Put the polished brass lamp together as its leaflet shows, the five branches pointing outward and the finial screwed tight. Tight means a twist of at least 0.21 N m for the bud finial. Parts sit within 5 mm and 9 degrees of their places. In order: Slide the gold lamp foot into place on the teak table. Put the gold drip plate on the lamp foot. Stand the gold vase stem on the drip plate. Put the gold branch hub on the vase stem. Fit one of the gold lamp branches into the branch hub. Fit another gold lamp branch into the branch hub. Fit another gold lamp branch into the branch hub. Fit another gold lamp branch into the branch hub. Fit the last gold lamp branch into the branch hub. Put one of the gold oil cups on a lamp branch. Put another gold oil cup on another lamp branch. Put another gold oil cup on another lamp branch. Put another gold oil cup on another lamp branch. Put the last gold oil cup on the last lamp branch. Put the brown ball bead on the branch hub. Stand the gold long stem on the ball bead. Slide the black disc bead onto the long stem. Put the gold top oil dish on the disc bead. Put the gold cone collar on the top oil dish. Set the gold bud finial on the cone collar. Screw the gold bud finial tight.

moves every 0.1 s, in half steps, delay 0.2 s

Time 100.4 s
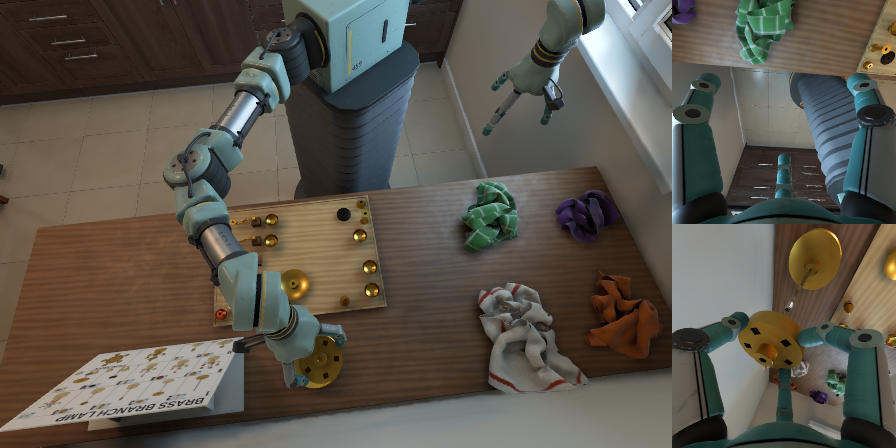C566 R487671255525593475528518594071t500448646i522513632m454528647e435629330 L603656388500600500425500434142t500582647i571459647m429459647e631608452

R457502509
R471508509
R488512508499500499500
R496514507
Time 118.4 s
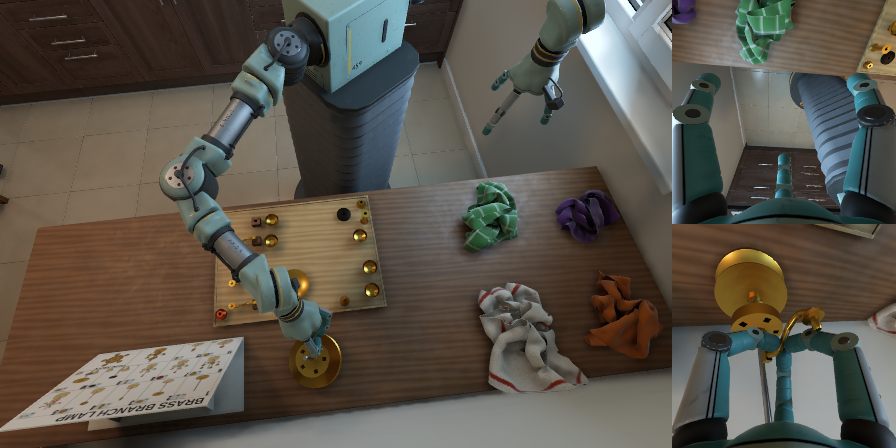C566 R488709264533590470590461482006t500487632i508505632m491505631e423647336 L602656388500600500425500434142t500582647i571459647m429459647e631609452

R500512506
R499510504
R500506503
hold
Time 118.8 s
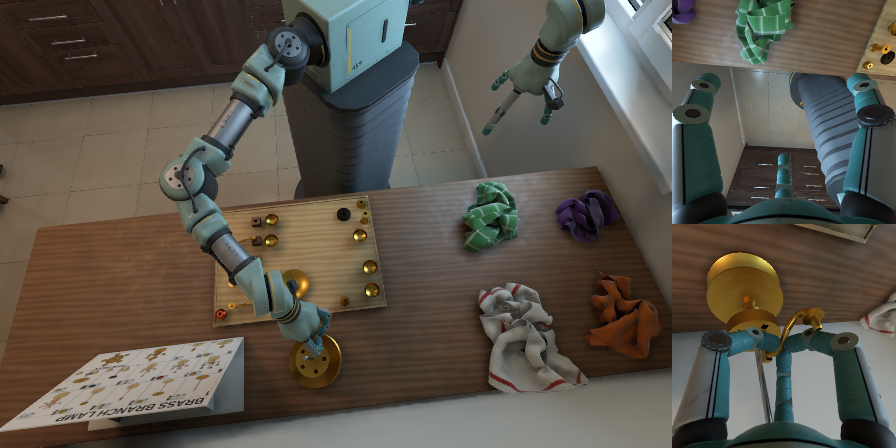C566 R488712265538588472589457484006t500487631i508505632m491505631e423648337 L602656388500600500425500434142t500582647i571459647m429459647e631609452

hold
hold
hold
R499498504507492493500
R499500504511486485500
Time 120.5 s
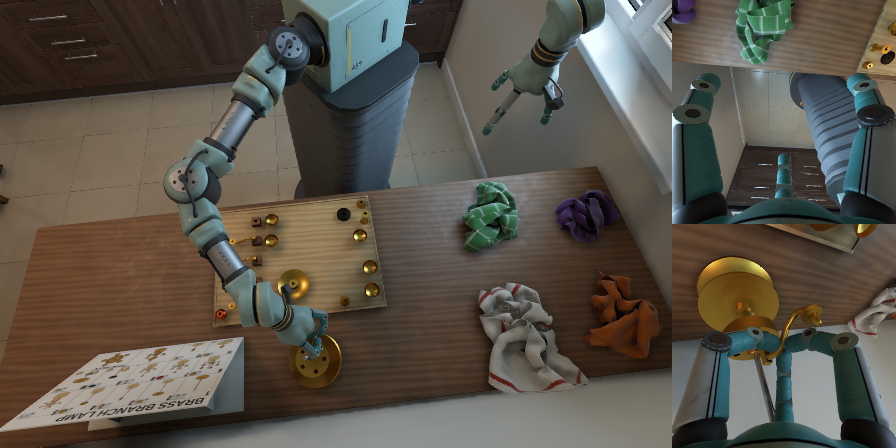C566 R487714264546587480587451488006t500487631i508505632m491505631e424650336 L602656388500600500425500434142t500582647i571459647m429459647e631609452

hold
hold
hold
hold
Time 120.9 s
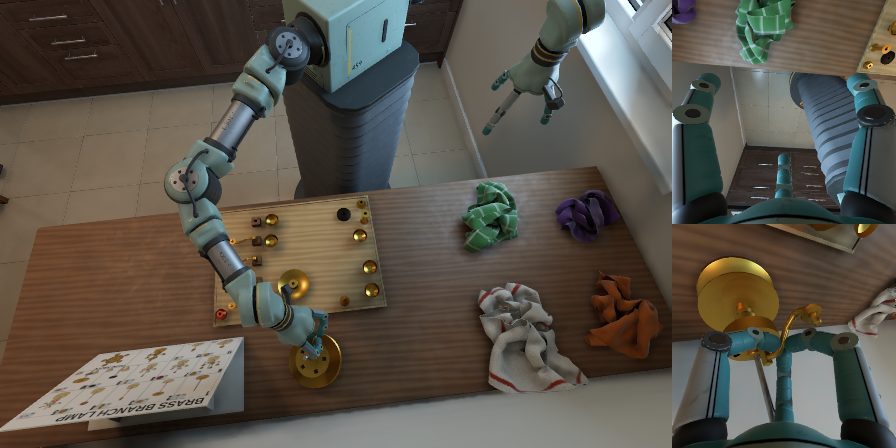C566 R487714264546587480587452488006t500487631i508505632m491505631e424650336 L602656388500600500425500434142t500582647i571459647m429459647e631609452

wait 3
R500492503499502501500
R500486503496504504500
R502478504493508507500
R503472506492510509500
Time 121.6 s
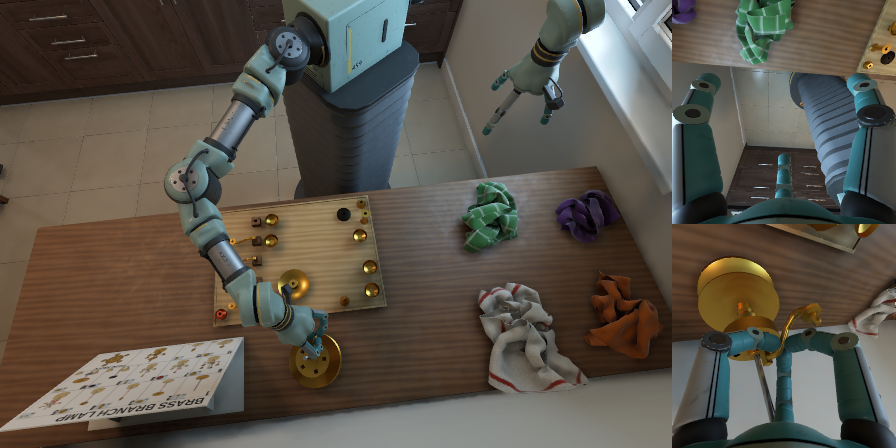C566 R487714264545587479587452487006t500487631i508505632m491505631e424650336 L602656388500600500425500434142t500582647i571459647m429459647e631609452

R500472506492510509500
R500476506493508507500
Ri498496497
hold
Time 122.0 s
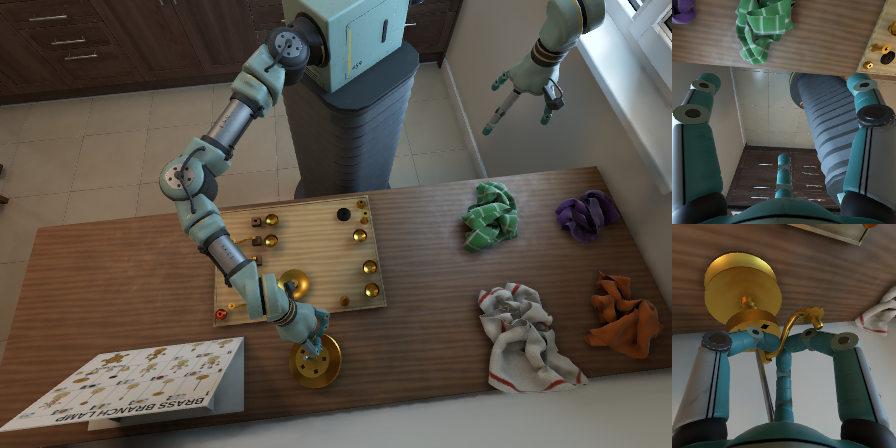C566 R487711264539588473588456485006t500487631i508505632m491505631e422648337 L602656388500600500425500434142t500582647i571459647m429459647e631609452

R500494503
hold
hold
hold
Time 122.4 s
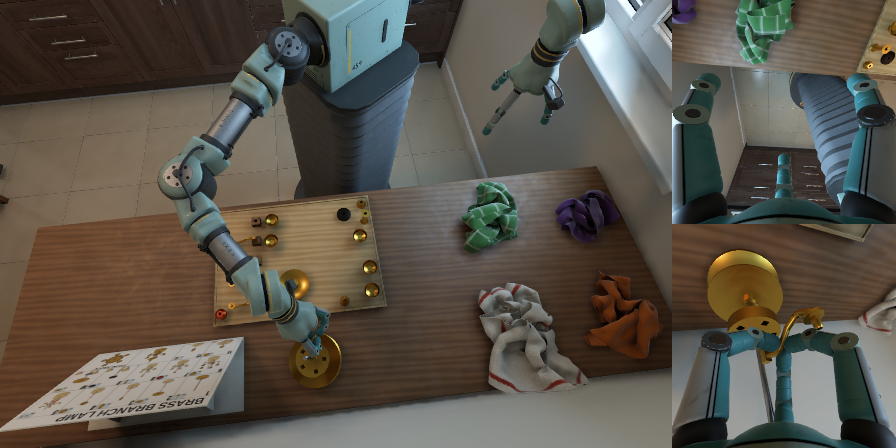C566 R487710264538588472589457484006t500487631i508505632m491505631e422647337 L602656388500600500425500434142t500582647i571459647m429459647e631609452

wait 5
R500496503501498496500
R502498504501496493500
R502498504502492486500
R500500506502488480500
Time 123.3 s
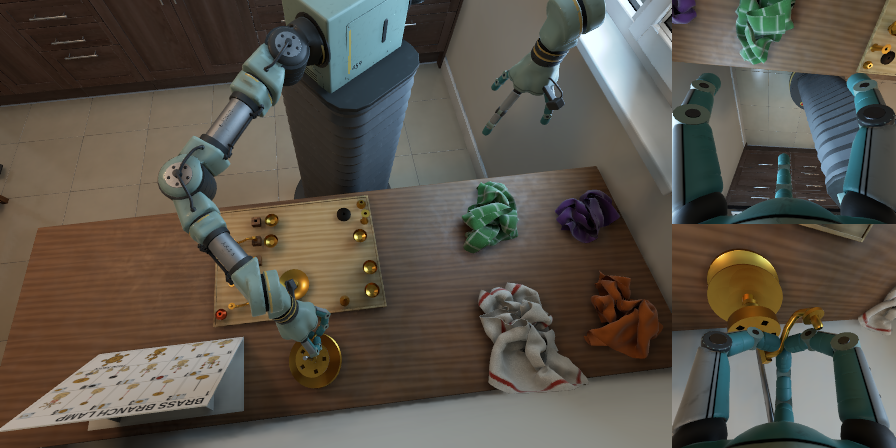C566 R487710264539588473588456484006t500487631i508505632m491505631e422648337 L602656388500600500425500434142t500582647i571459647m429459647e631609452

R499500504502486477500
R499502504502486474500
R500502503499488477500
R502502504501490482500
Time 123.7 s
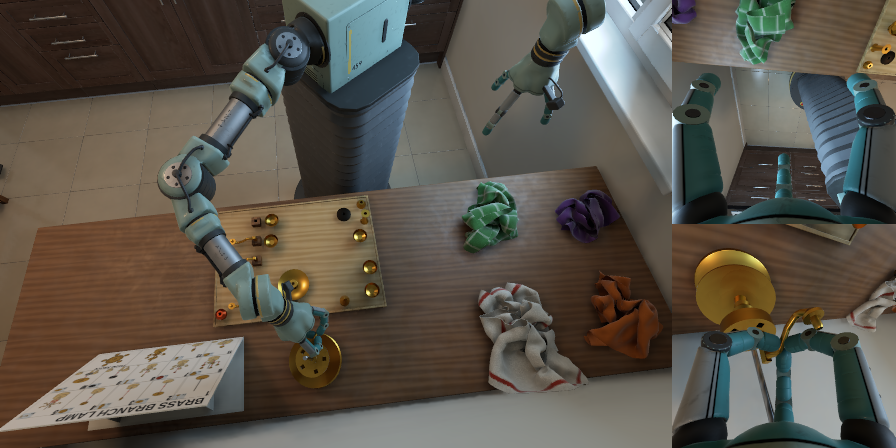C566 R488711265550584477584447489006t500487631i508505632m491505631e421649338 L602656388500600500425500434142t500582647i571459647m429459647e631609452

R502504504499494489500
R502506504
hold
hold
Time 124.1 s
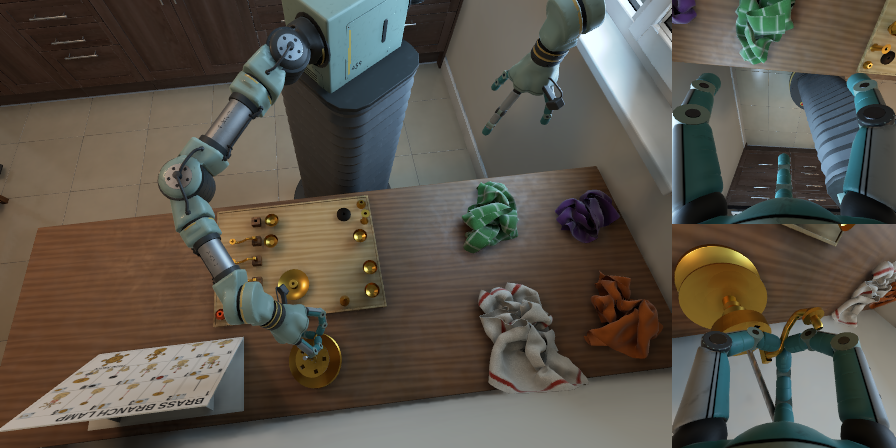C566 R488712265559578480579439493006t500487631i508505632m491505631e421650338 L602656388500600500425500434142t500582647i571459647m429459647e631609452

hold
hold
R499500504499502499500
R499502504497502497500
R499502504
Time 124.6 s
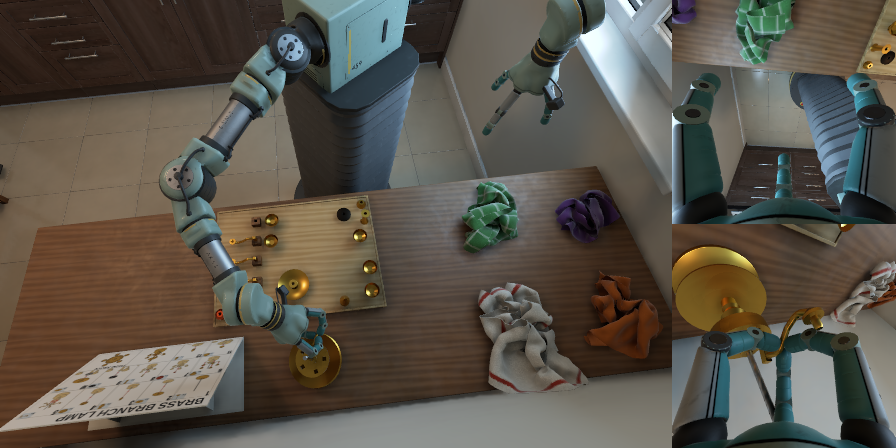C566 R488712265559578479579439493006t500487631i508505632m491505631e421651338 L602656388500600500425500434142t500582647i571459647m429459647e631609452

R499500504
hold
R499498504
R497498503
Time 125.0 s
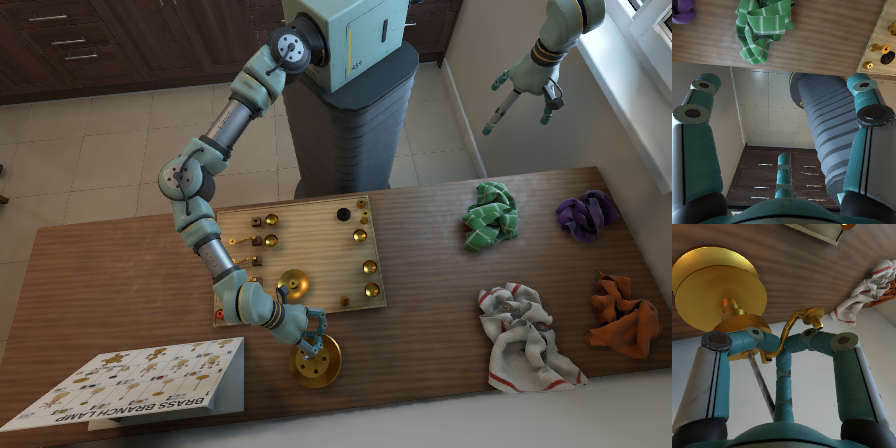C566 R488713265560577478578438493006t500487631i508505632m491505631e420651339 L602656388500600500425500434142t500582647i571459647m429459647e631609452

hold
R496498502
R497500503
hold
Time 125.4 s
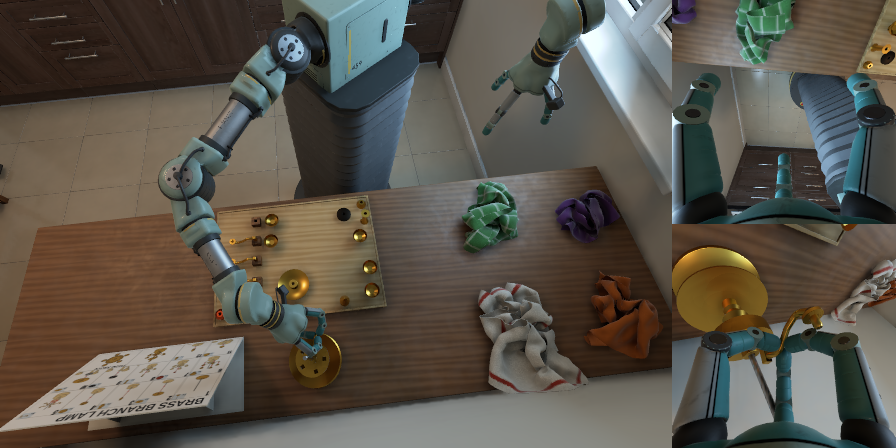C566 R488714265560577478578438493006t500487631i508505632m491505631e420651339 L602656388500600500425500434142t500582647i571459647m429459647e631609452

R500500503
hold
hold
hold
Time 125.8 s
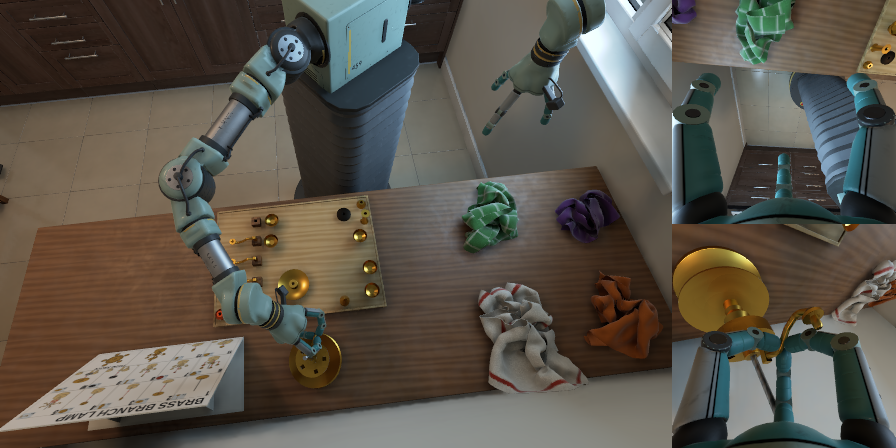C566 R487714265560577478578438494006t500487631i508505632m491505631e420651339 L602656388500600500425500434142t500582647i571459647m429459647e631609452

R502496504499502501500
R503498506497502506500
R505500507495500512500
R506502505494500516500
R507502507494500519500
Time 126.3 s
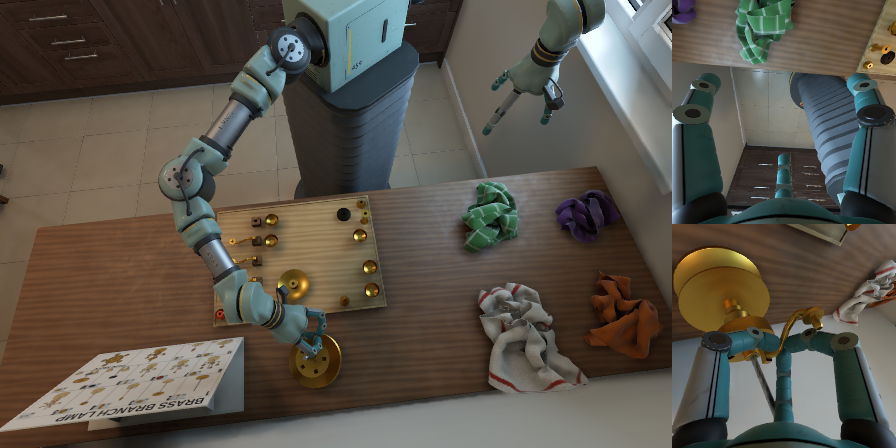C566 R488715265558578477579440494006t500487631i508505632m491505631e420651339 L602656388500600500425500434142t500582647i571459647m429459647e631609452

R509502505494502519500
R507502507494502516500
R506502505495500514500
R503506506
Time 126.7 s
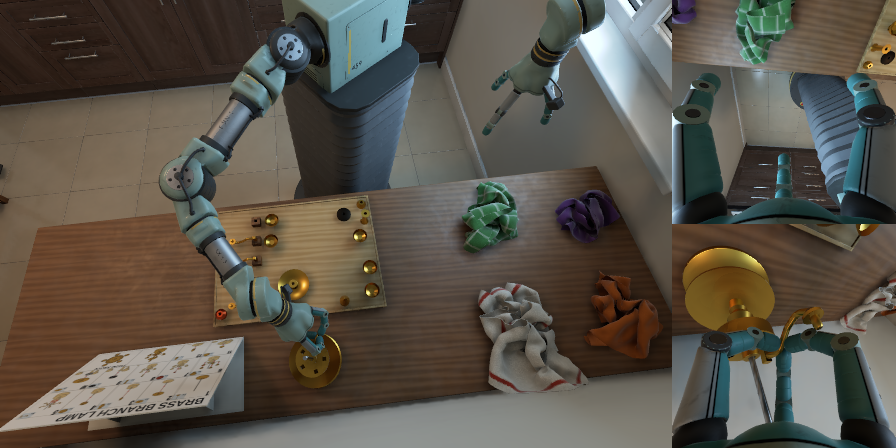C566 R489716265549583474585448495006t500487631i508505632m491505631e421650338 L602656388500600500425500434142t500582647i571459647m429459647e631609452

R502510504
R502512504
R500512503
R500508503
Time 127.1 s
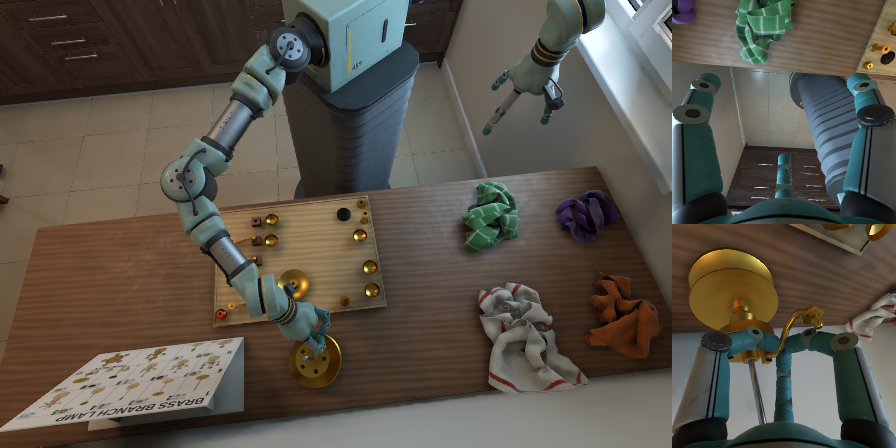C566 R489718265546584473587451496006t500487631i508505632m491505631e422651338 L602656388500600500425500434142t500582647i571459647m429459647e631609452

hold
hold
hold
R496498504500494503500
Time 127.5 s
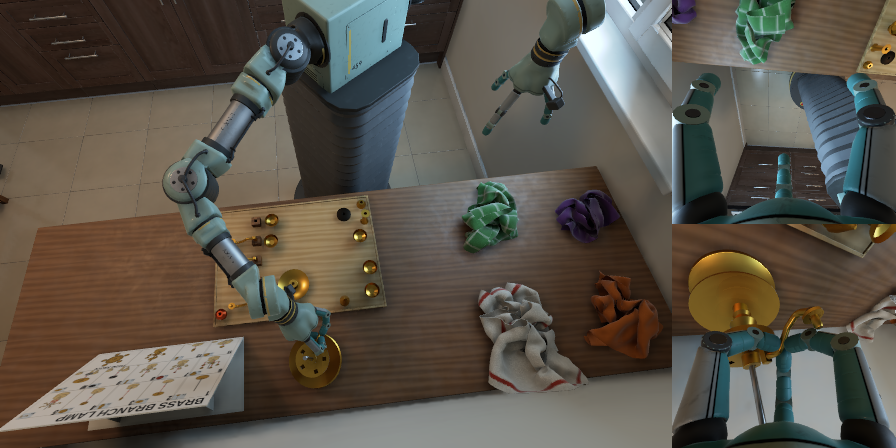C566 R489719265546584473587451496006t500487631i508505632m491505631e422651338 L602656388500600500425500434142t500582647i571459647m429459647e631609452

R492498506502488507500
R486496506502478513500
R482496508502468515500
R478496507502462518500
R475496507502460518500
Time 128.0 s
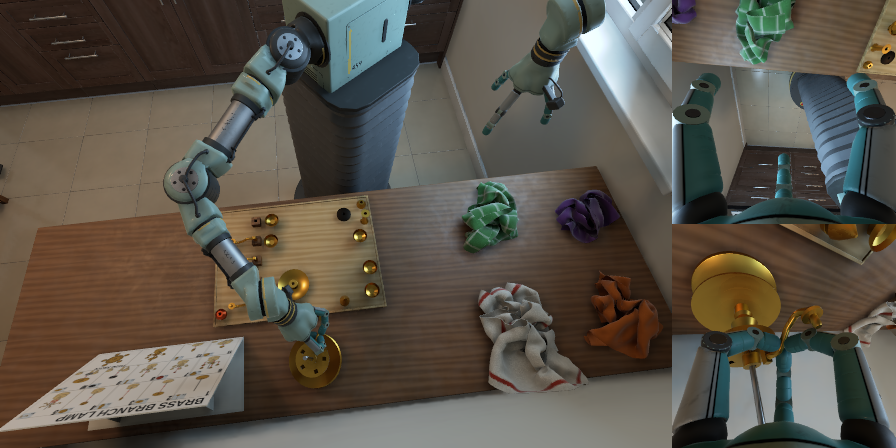C566 R488719266545586477589455503006t500487631i508505632m491505631e424651337 L602656388500600500425500434142t500582647i571459647m429459647e631609452

R475498504501460520500
R476498503498460520500
R476498500495460520500
R476498500495460520500
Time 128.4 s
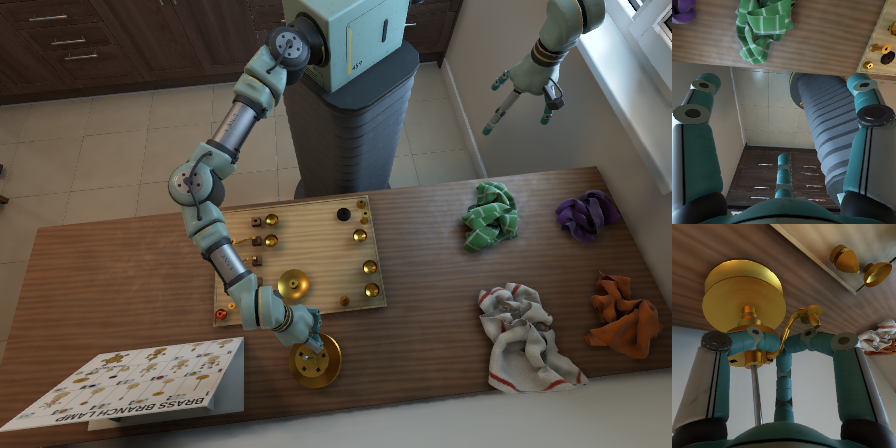C566 R484719266539591487591464522006t500487632i508505632m491505631e427651335 L602656388500600500425500434142t500582647i571459647m429459647e631609452

R476498497495462520500
R477498495494462519500
R478496494492462517500
R478498494490460518500
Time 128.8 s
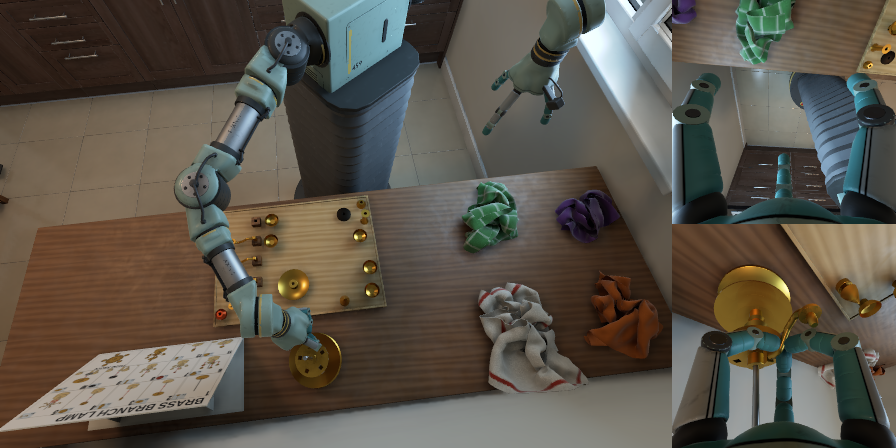C566 R480720266531595493587474543006t500486632i508505631m491505631e431650333 L602656388500600500425500434142t500582647i571459647m429459647e631609452

R478498491490460518500
R480498490488460516500
R481498488488460516500
R482498487487462515500
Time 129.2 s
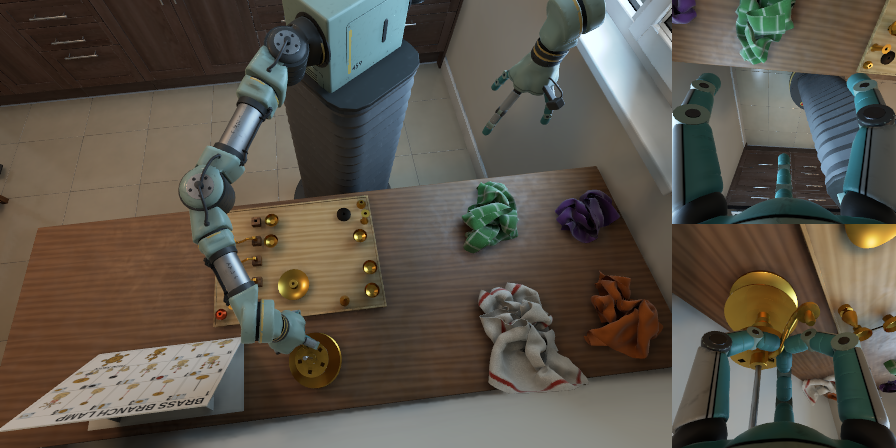C566 R476720264524597494577485562006t500486632i508505631m491505631e433649331 L602656388500600500425500434142t500582647i571459647m429459647e631609452

R485498489488466513500
R488496492489474509500
R493498496
hold
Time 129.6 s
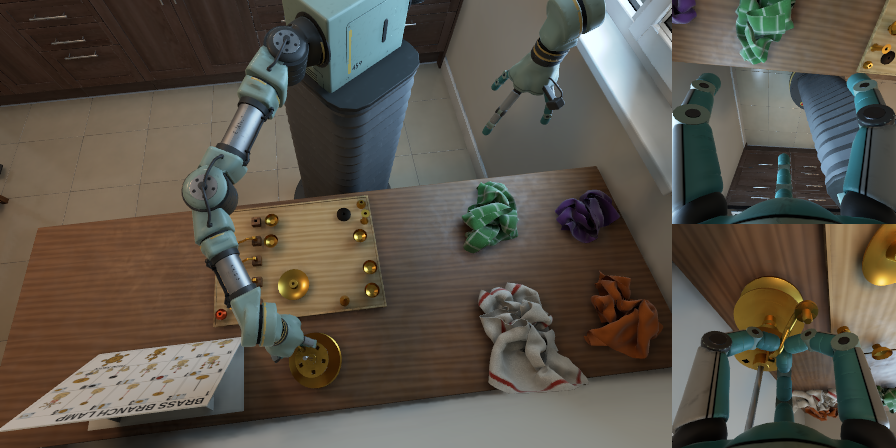C566 R473720262518598492563495578006t500486632i508505631m492505630e435649331 L602656388500600500425500434142t500582647i571459647m429459647e631609452

R499498501499498501500i499496499m499497501
hold
hold
Rt500504497i500497499m499498500
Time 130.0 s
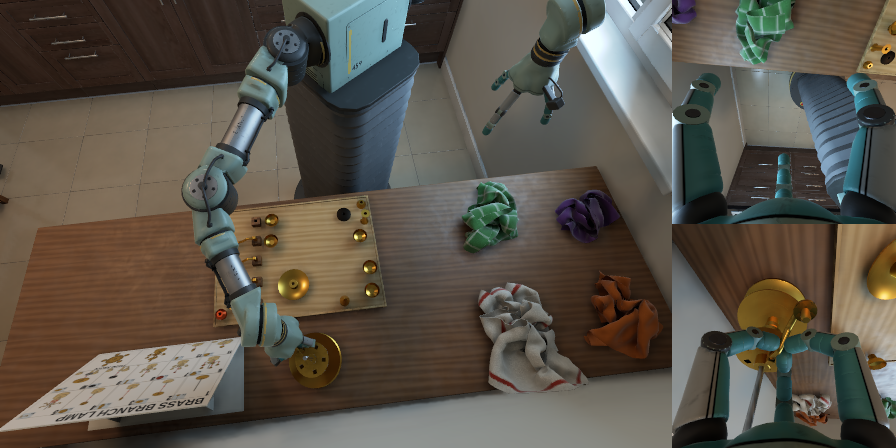C566 R472720261517598490559498581006t500486632i508505631m492505630e434649331 L602656388500600500425500434142t500582647i571459647m429459647e631609452

Rt500501499i500499499m500499500
Rt500499500i501500500m499500500
Rt500498500i502501500m498501500
Rt500497500i503502500m496501500
Rt500496499i504502500m495502500
Rt500490501i513507501m487506502
Rt500492500i511506501m486507502
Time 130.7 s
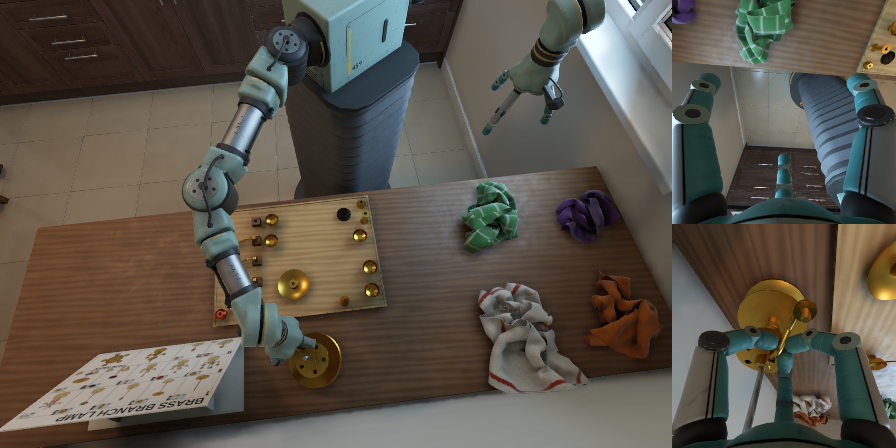C566 R472720261516598490559498581011t500483633i510506631m490507630e435649331 L602656388500600500425500434142t500582647i571459647m429459647e631609452

Rt500495500m491505502
Rm497502501
hold
hold
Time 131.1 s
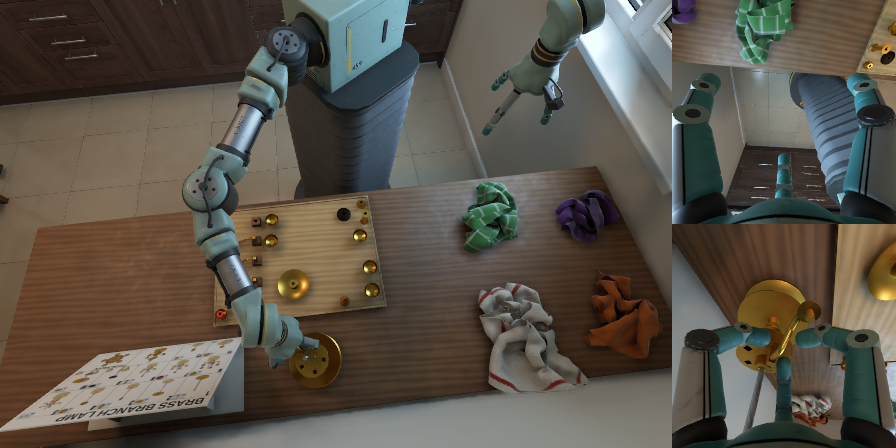C566 R472720261516598490559498581034t500475632i521512632m477513632e435649331 L602656388500600500425500434142t500582647i571459647m429459647e631609452

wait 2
R499492504
R499484504
R499474504
R497460506
R494450513500498500500
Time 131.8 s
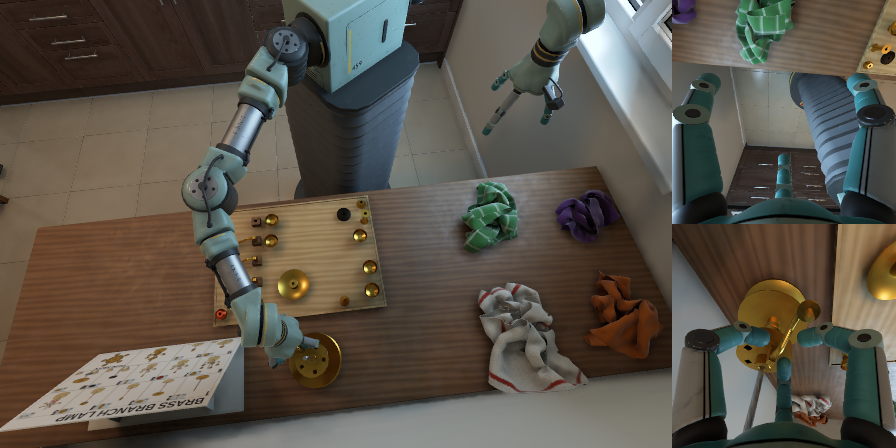C566 R472719261516598490559498581035t500474632i521512632m477513633e434648331 L602656388500600500425500434142t500582647i571459647m429459647e631609452

R483442528499496499500
R470440545500490497500
R455448573500484494500
R444462598501476493500
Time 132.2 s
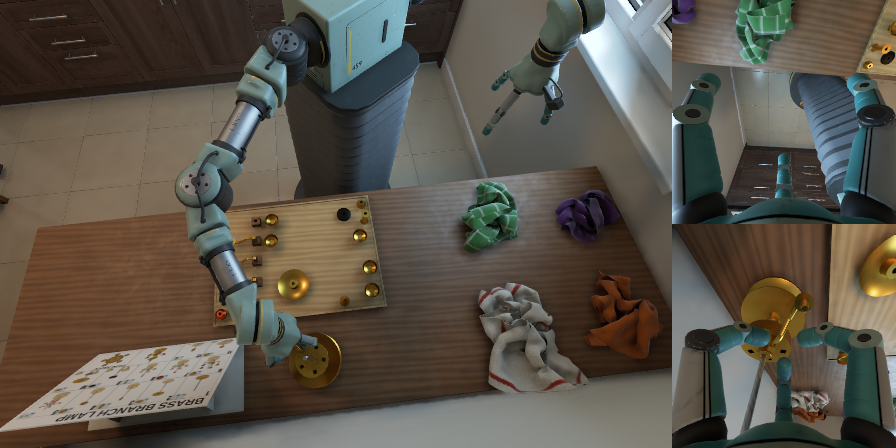C566 R471712263517598490558498581035t500474632i521512632m477513633e428644333 L603656388500600500425500434142t500582647i571459647m429459647e631609452

R436476618501470490500
R431486627501468490500
R431494629499466489500
R431502629499466489500
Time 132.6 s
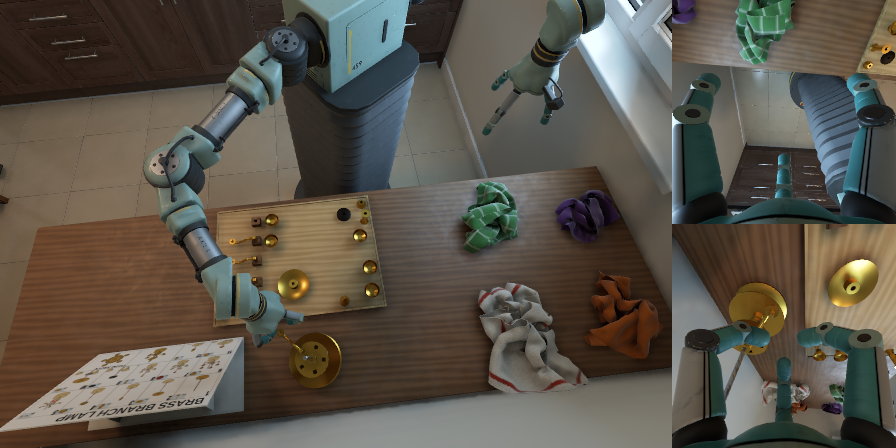C566 R462706278521597493547496588035t500474632i521512632m477513633e410640345 L602656388500600500425500434142t500582647i571459647m429459647e631609452

R433514628499466489500e416470596
R431524627498466487500e425478594
R433534625498466487500
R434538624496468486500i501500500
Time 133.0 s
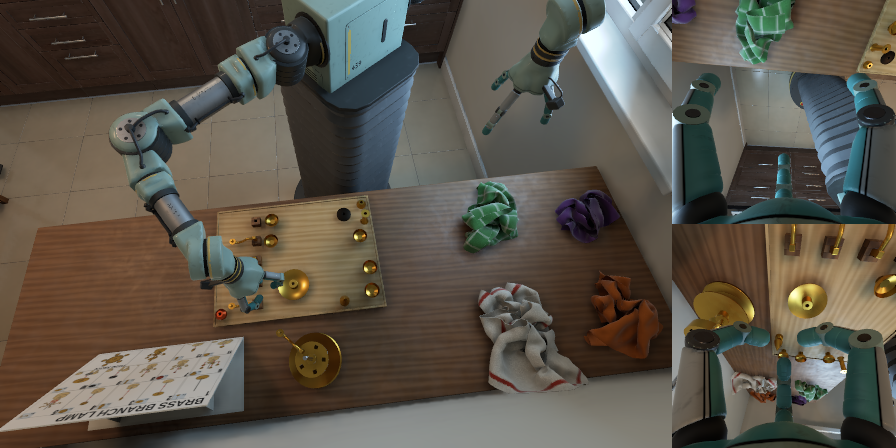C566 R451707298528596496529495596035t500474632i521512632m477513633e396634361 L602656388500600500425500434142t500582647i571459647m429459647e631609452

R434544624496468486500
R434546621495470487500
R435548619495470487500e462494590
R438550616495470487500e469502582
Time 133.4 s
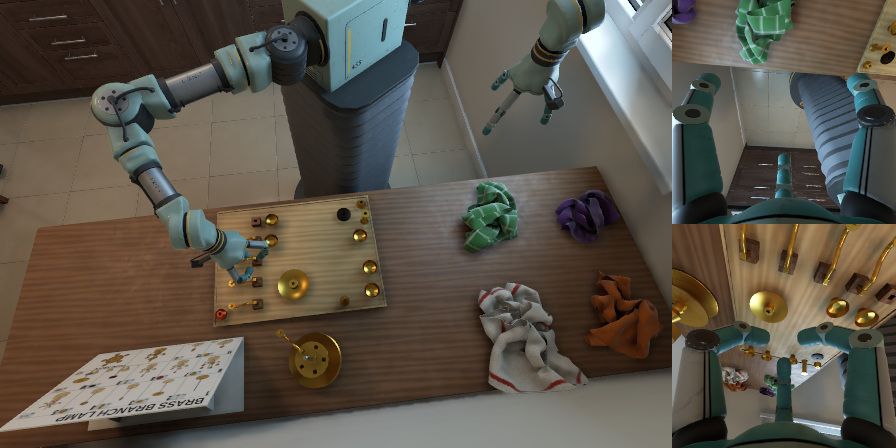C566 R440714318535594500511496599035t500474632i522512632m477513633e386631377 L602656388500600500425500434142t500582647i571459647m429459647e631609452

R444560603495472487500e475516569
R453568587495476490500e483522549
R465574563497484494500e493528520
R478572542498490496500e497530503
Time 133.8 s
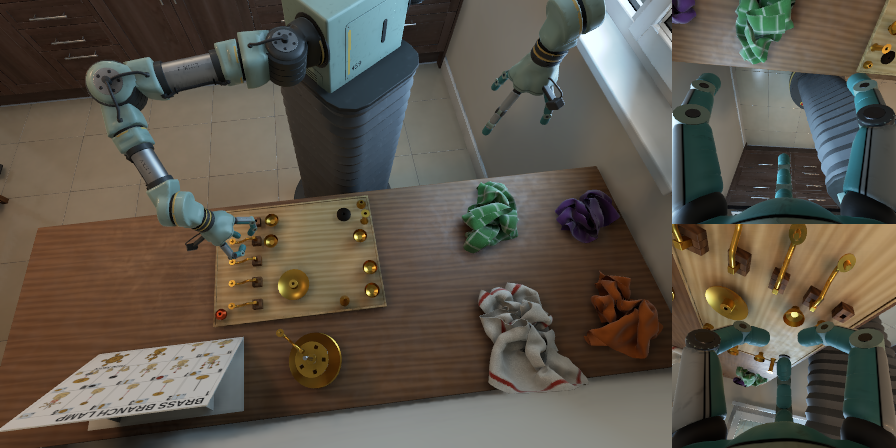C566 R430723336541591504494499600035t500474632i522512632m477513633e382632389 L602656388500600500425500434142t500582647i571459647m429459647e631609452

R488560522e501528490
R495542512
R497522506
hold
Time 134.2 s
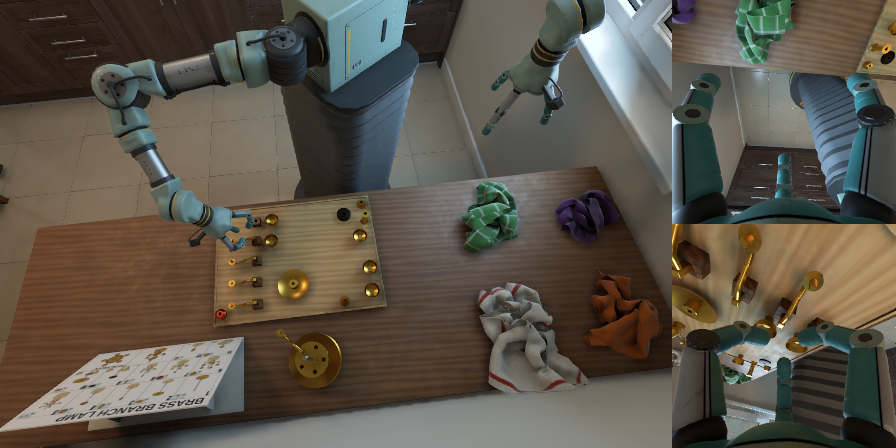C566 R427735342544590505489500599035t500474632i522512632m477513633e381637389 L602656388500600500425500434142t500582647i571459647m429459647e631609452

hold
hold
hold
hold
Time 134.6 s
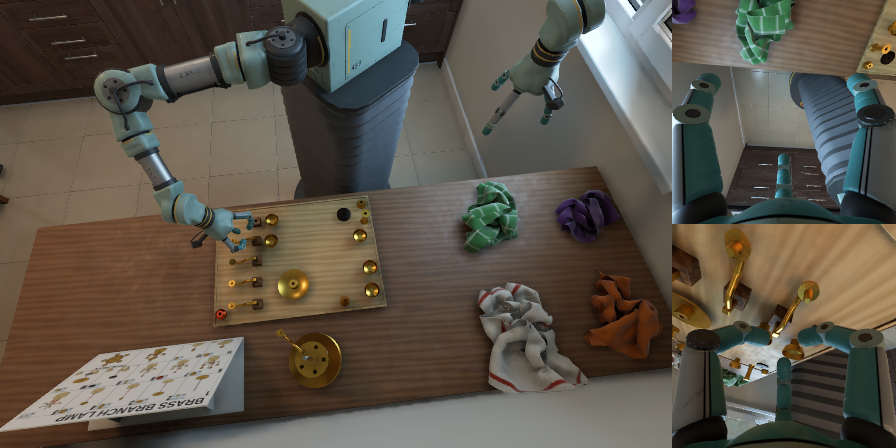C566 R426737342543590505489500599035t500474632i522512632m477513633e382637389 L602656388500600500425500434142t500582647i571459647m429459647e631609452

hold
R501508501
R501518501
R503532500
R500536500
R499534501
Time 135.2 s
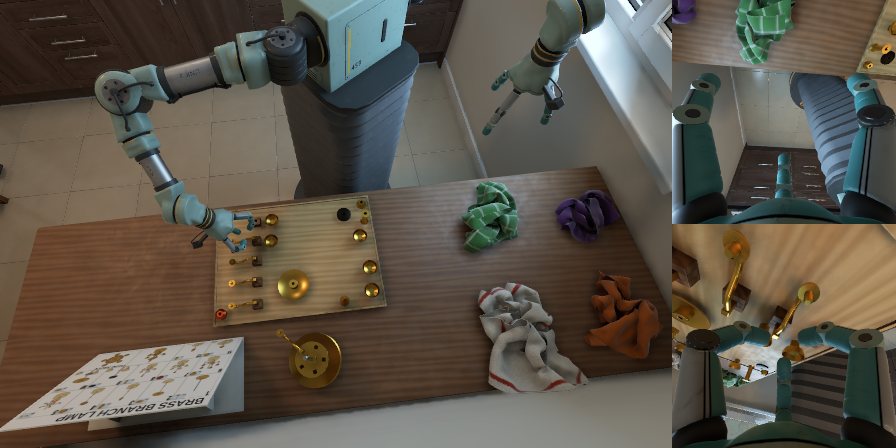C566 R427739342544590506488499599035t500474632i522512632m477513633e382639387 L602656388500600500425500434142t500582647i571459647m429459647e631609452

R499526501
R500516503
R500506503
hold
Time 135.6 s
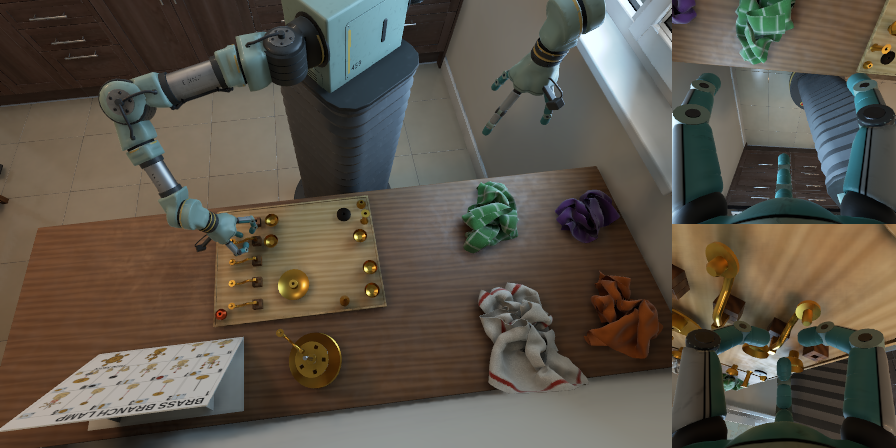C566 R427745342544590505488500599035t500474632i522512632m477513633e383641385 L602656388500600500425500434142t500582647i571459647m429459647e631609452

hold
Rt500504500i497498500m504498500
Rt500505500i496498500
Ri496498500m504497500
Rt500503500i496498500m504497500
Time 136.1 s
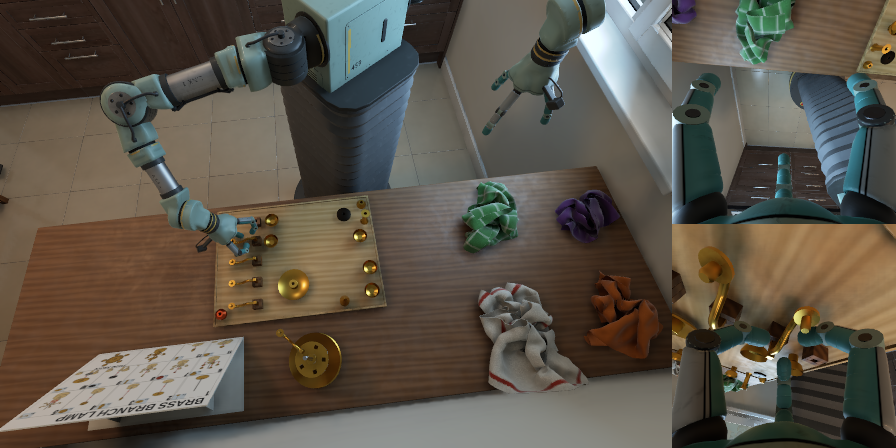C566 R427745342543590505489500599032t500476632i521512632m479512633e383642385 L602656388500600500425500434142t500582647i571459647m429459647e631609452

Rt500503500i496498500m504497500
Rt500503500i496498500m505498500
Rt500504500i496498500m505498500
Rt500504500i496498500m505498500
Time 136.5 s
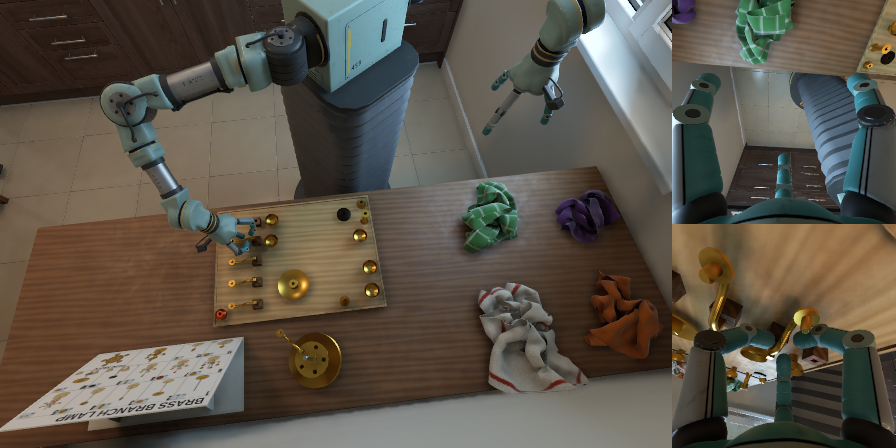C566 R427745342543590505489500599021t500481633i516509632m484509633e383642385 L602656388500600500425500434142t500582647i571459647m429459647e631609452

Rt500504500i496498500m504497500
Rt500504500i496498500m504497500
Rt500499500i496498500m505497500
Ri496497500m500500499
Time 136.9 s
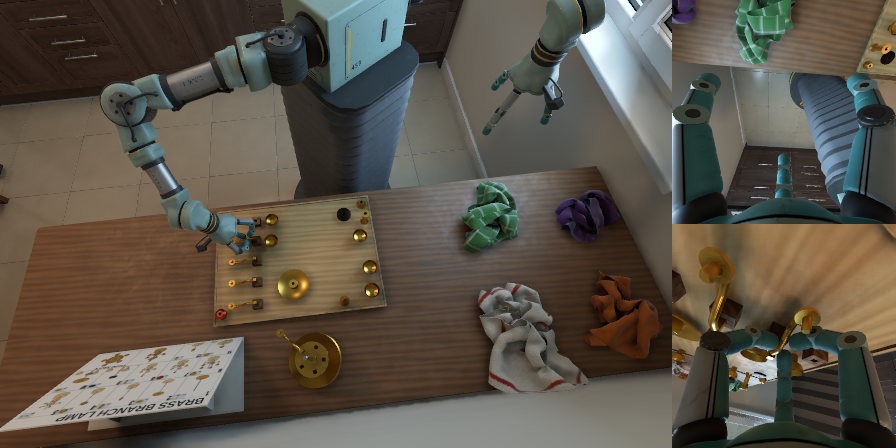C566 R427745342543590505489500599011t500485633i512507632m489506633e383642385 L602656388500600500425500434142t500582647i571459647m429459647e631609452

Rt500502499i499499499m502499498
Rt500506497i498498497m503497496
Ri498498497m505497497
Rt500505497i497498497
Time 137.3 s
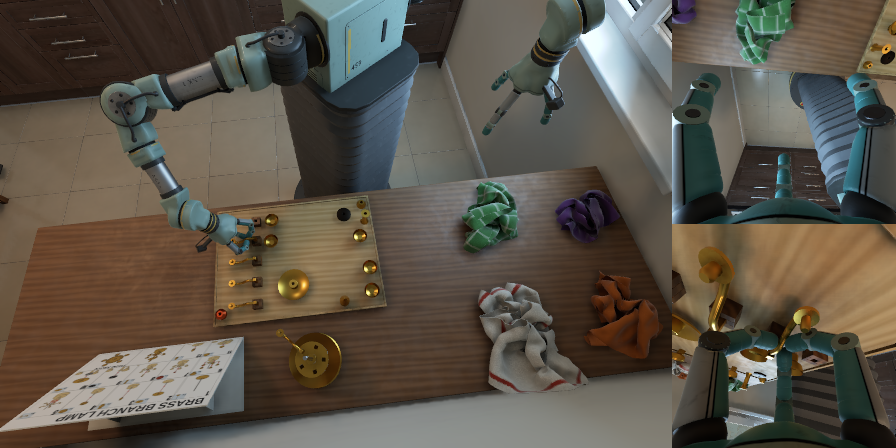C566 R427745342543590505489500599008t500485633i509505632m491505632e383642385 L602656388500600500425500434142t500582647i571459647m429459647e631609452

Ri498498498m503497498
hold
Ri499497499
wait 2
R500488503
R500476503
R500466503
R500460503t500505497m501496498
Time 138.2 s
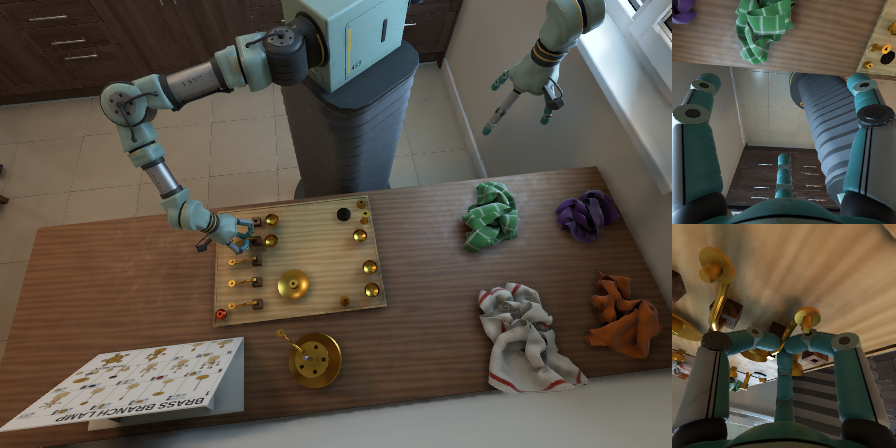C566 R427745342543590505489500599005t500486632i508505631m493505631e383641385 L602656388500600500425500434142t500582647i571459647m429459647e631609452

R500454503e493482520
R501446501
R503430500
R507414495500504500500
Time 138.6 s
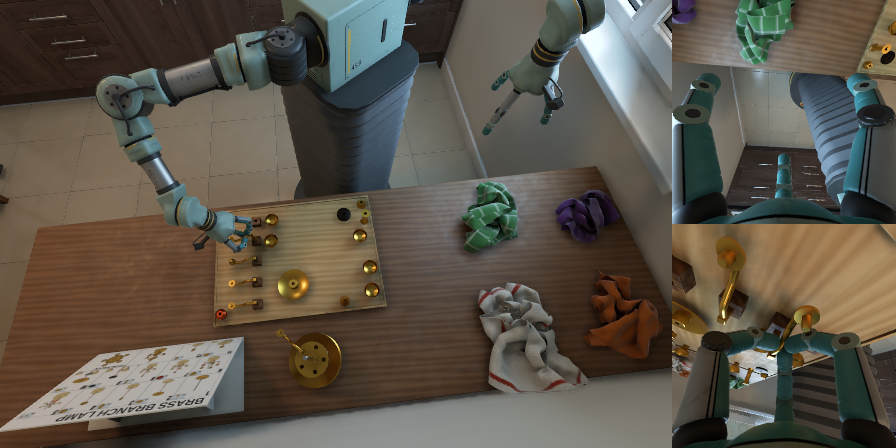C566 R427739342543590505489500599005t500486632i508505631m493505631e382638388 L602656388500600500425500434142t500582647i571459647m429459647e631609452

R520404481504516501500
R534404463507530504500e503466497
R547420448510540504500
R554438441513546504500
